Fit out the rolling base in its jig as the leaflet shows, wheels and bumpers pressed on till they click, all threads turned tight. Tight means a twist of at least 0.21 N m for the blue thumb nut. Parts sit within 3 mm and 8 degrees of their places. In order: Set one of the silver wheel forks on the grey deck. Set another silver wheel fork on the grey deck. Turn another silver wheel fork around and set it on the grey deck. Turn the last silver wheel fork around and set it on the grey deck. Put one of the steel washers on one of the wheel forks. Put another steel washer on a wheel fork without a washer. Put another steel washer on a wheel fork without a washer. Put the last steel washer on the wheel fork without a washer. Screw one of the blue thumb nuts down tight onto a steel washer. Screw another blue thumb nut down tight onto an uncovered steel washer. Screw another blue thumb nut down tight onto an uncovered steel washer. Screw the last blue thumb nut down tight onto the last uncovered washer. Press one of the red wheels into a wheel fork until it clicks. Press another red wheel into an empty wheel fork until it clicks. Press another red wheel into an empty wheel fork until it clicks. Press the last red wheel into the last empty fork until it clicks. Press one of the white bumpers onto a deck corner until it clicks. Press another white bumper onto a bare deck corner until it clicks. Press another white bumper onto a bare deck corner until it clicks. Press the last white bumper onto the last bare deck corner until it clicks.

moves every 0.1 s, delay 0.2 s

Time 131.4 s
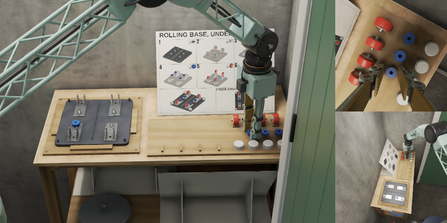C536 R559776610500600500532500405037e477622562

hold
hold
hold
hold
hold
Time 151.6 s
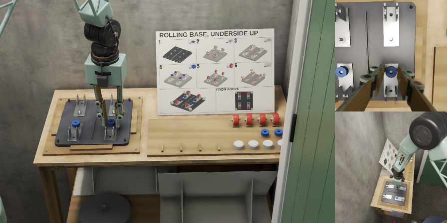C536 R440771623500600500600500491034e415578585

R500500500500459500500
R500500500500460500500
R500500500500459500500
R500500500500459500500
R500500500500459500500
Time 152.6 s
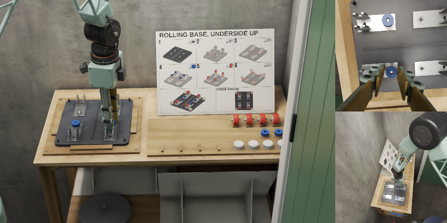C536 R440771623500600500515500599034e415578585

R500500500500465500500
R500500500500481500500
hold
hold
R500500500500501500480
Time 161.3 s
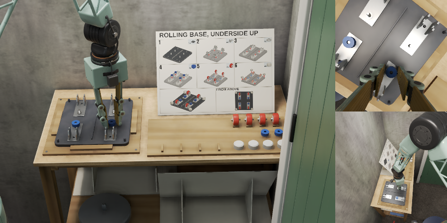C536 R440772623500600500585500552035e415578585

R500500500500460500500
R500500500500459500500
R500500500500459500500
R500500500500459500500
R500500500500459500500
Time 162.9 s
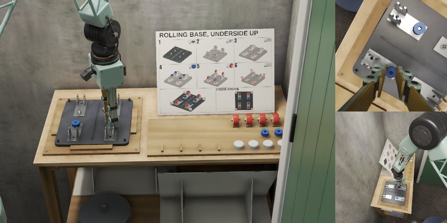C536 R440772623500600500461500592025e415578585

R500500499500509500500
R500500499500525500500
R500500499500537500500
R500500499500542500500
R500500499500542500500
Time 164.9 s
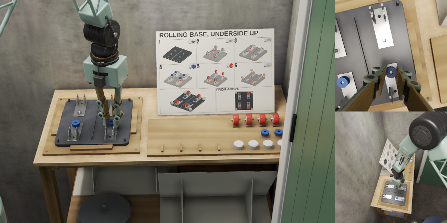C536 R440772623500600500593500464024e415578585

R500500499500542500500
R500500499500542500500
R500500499500542500500
R500500499500542501500
R500500499500541501500
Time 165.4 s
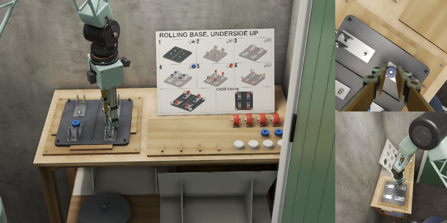C536 R440772623501600500535500407024e415578585

R500500499500541500500
R500500499500542500500
R500500499500542500500
R500500499500542500500
R500500499500542500500
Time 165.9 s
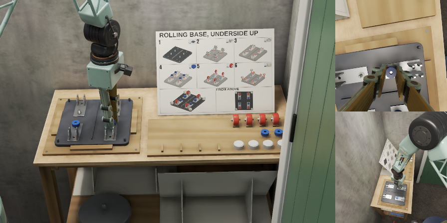C536 R440772623500600500469500405024e415578585

R500500499500542500500
R500500499500542500500
R500500499500541500500
R500500499500542500500
R500500499500542500500
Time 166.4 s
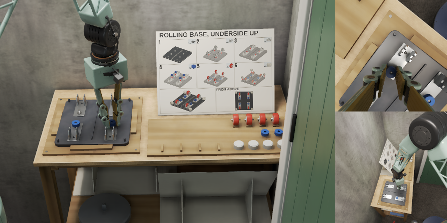C536 R440772623500600500412500452024e415578585

R500500499500542500500
R500500499500538500500
R500500499500523500500
R500500499500509500500
hold
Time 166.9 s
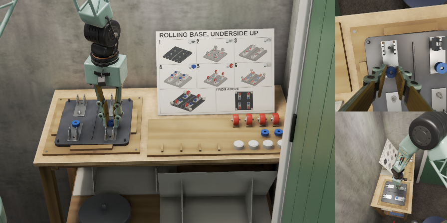C536 R440772623500600500405500530024e415578585

hold
R500500499500500500510
hold
hold
hold
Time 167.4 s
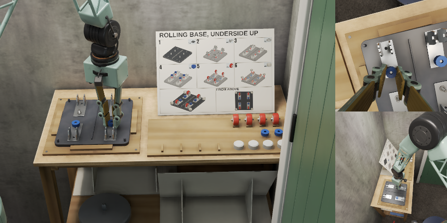C536 R440772623500600500407500538024e415578585

R500500501500496500500
R500500500500482500500
R500500500500467500500
R500500500500460500500
R500500500500458500500
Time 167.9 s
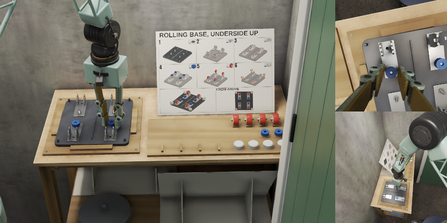C536 R440772623500600500404500528034e415578585

R500500500500458500500
R500500500500459500500
R500500500500459500500
R500500500500459500500
R500500500500459500500
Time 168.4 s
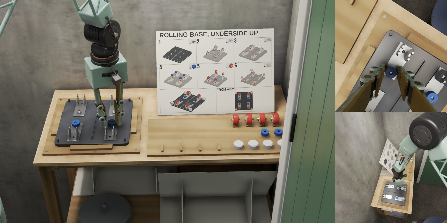C536 R440772623500600500411500455034e415578585

R500500500500459500500
R500500500500459500500
R500500500500459500500
R500500500500459500500
R500500500500459500500
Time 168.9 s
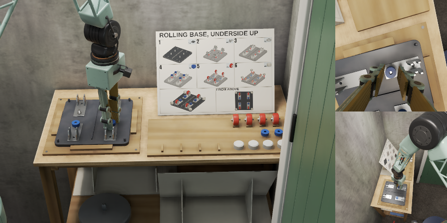C536 R440772623500600500466500406034e415578585

R500500500500460500500
R500500500500459500500
R500500500500459500500
R500500500500459500500
R500500500500459500500
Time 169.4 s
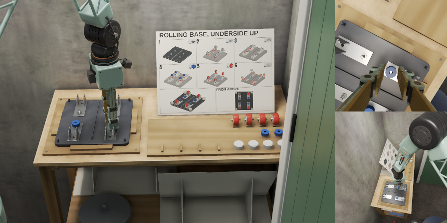C536 R440772623500600500539500408034e415578585

R500500500500459500500
R500500500500459500500
R500500500500459500500
R500500500500459500500
R500500500500459500500
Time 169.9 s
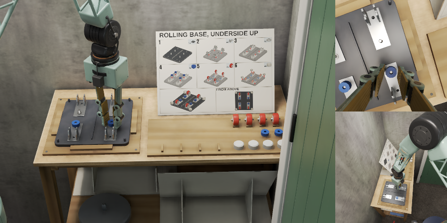C536 R440772623500600500592500460034e415578585

R500500500500459500500
R500500500500459500500
R500500500500459500500
R500500500500459500500
R500500500500459500500
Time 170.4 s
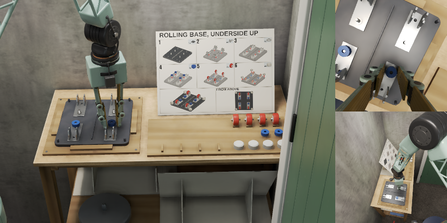C536 R440772623500600500594500534034e415579585

R500500500500459500500
R500500500501459500500
R500500500501459500500
R500500499500459500500
R500500500500459500500
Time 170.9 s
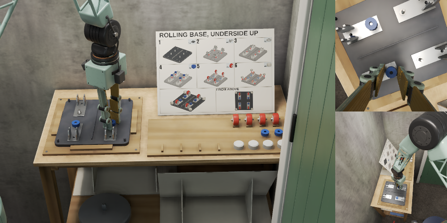C536 R440772623500600500545500589035e415579585

R500500500500459500500
R500500500500460500500
R500500500500471500500
R500500500500487500500
hold
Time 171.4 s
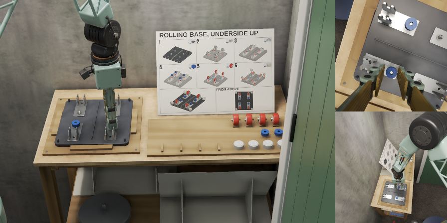C536 R440772623500600500472500596034e415578585

R500500500500501500480
hold
hold
hold
hold
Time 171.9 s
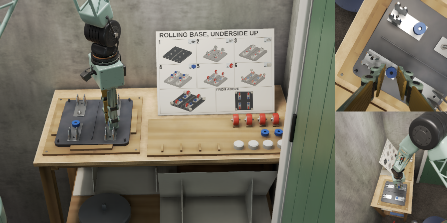C536 R440772623500600500461500592026e415578585

R500500499500512500500
R500500499500528500500
R500500499500539500500
R500500499500542500500
R500500499500542500500
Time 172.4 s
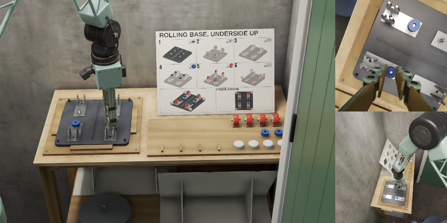C536 R440772623500600500479500598024e415578585

R500500499500542500500
R500500499500542500500
R500500499500542500500
R500500499500542500500
R500500499500542500500
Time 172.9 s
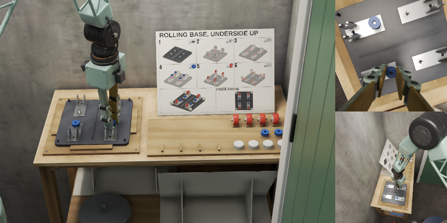C536 R440772623500600500552500585024e415578585

R500500499500542500500
R500500499500542500500
R500500499500542500500
R500500499500542500500
R500500499500542500500
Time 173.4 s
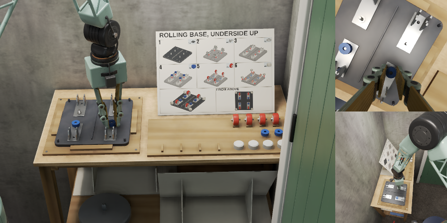C536 R440772623500600500594500533024e415578585

R500500499500542500500
R500500499500542500500
R500500499500542500500
R500500499500542500500
R500500499500542500500
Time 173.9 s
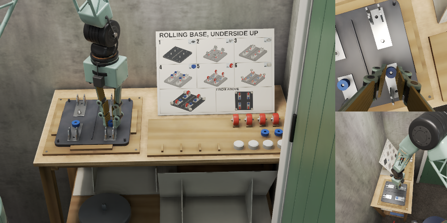C536 R440772623500600500588500453024e415578585

R500500499500542500500
R500500499500542500500
R500500499500542500500
R500500499500542500500
R500500499500542500500
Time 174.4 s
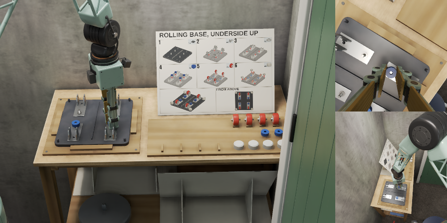C536 R440772623500600500531500405024e415579585

R500500499500541500500
R500500499500542500500
R500500499500542500500
R500500499501542500500
R500500499501542500500
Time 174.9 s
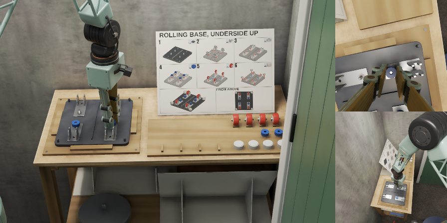C536 R440772623500600500457500410024e415579585

R500500499500542500500
R500500500500540500500
R500500500500536500500
R500500500500533500500
R500500500500532500500
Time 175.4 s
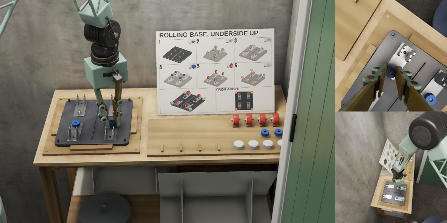C536 R440772623500600500407500462024e415579585

R500500500500525500500
R500500500500514500500
hold
hold
R500500500500501500512
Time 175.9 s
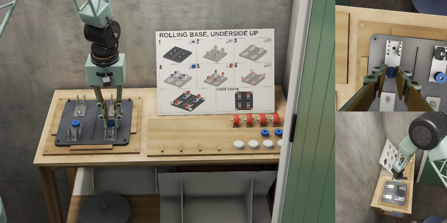C536 R440772623500600500400500505024e415579585

hold
hold
hold
R500500500500501500500
hold
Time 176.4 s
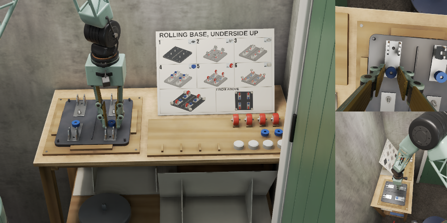C536 R440772623500600500400500507037e415579585

hold
hold
R501485500500498500500
R505471499500495500500
R521467497500488500500
R539477495500481500500
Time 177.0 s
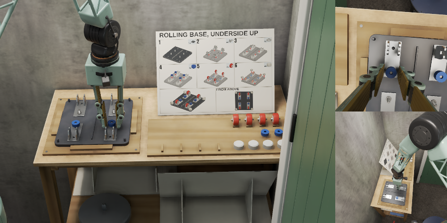C536 R440771623500600500400500507037e414577584

R552489494499477501500
R556495493499476500500
R558501494500476500500
R558501493500475499500
R557500493500476498500
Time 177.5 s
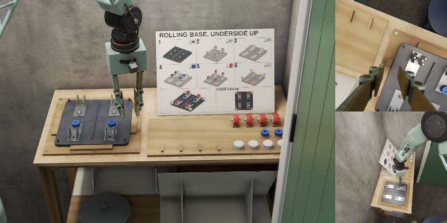C536 R460760621499600500403499474037e422574574

R557501494500476498500
R558500493500476498500
R558501493500476498500
R557501493500476498500
R556501493500476498500
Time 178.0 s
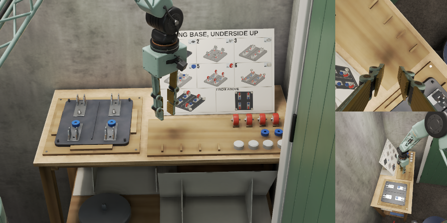C536 R490760618498600500424498435037e438582569

R557501494501476498500
R557500493501476498500
R557501493501476497500
R557501494500476497500
R557501494500476498500
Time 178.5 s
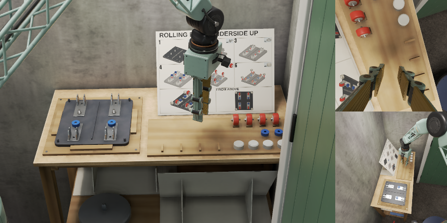C536 R516760615498600500455499411037e453592565

R558501494501476498500
R557502493501477498500
R555502494501477497500
R551505495501478497500
R545508495500480497500
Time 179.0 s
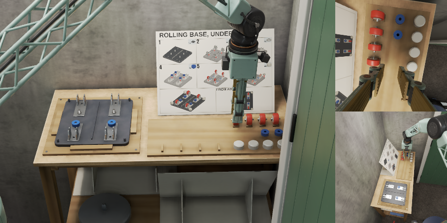C536 R549759612498600500502500400037e468607561

R535515496500484498500
R523520498501487498500
R511521500501492497500
R504517500
R500511501500500498500
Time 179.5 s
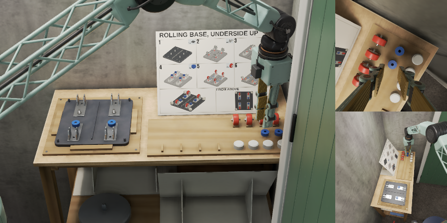C536 R569765610498600500535501406037e480625560

hold
hold
hold
hold
hold
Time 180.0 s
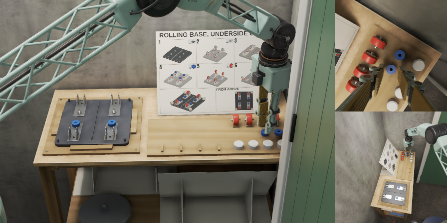C536 R570769610500600500538500407037e481627560

hold
R500509500500501500500
R500516500
R500519500500501500500
R500512500
R500506500
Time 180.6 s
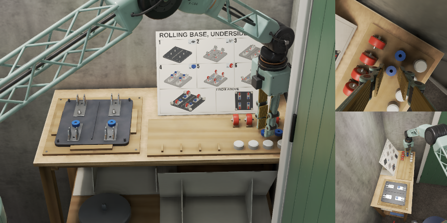C536 R570774610500600500537500407037e481629561

hold
hold
R500500500500500500478
hold
hold
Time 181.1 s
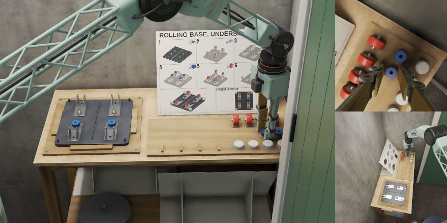C536 R570776610500600500536500407037e482631561

hold
hold
hold
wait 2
R500489500500499500500
R499476500500496500500
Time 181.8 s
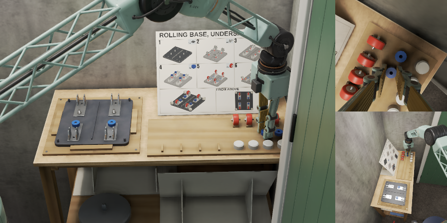C536 R570776610500600500536500407024e482631561

R496460500500491500500
R491455502500486500500
R475462506499484501500
R461476510499483501500
R450491513499482501500
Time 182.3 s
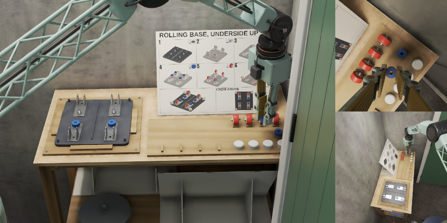C536 R568760611501600501550500413024e478620559

R446496513499482501500
R445499513499483502500
R445500513499483502500
R445500514499482502500
R445500513500482502500
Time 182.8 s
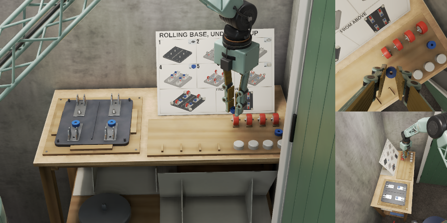C536 R541756616502600500575499433024e463602563

R445500513500482502500
R445500513499482502500
R445499514499483502500
R445500513499483502500
R445500513500483502500
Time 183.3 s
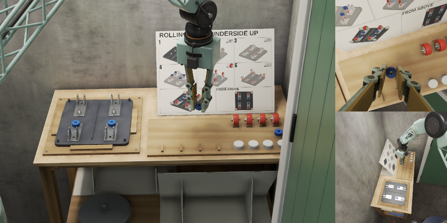C536 R512756623502600500592498461024e448589568

R445500513500482502500
R446500513500482502500
R446500513499483502500
R446500514499483502500
R445500514499483502500
